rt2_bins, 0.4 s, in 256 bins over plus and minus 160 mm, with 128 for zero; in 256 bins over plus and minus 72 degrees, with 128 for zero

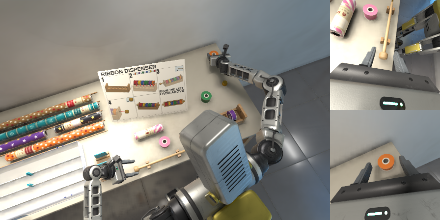R 663 -501 58, 76 -38 -53, -44 -90 1, 78. L 332 233 65, -15 -72 -68, -98 20 0, 50. Base. Camera 33 197 1145, 40 -21 -90, -53 -85 -4

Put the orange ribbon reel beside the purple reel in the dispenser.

0 132 125 122 128 128 128 75 128 128 128 128 128 128 140 128 128 128
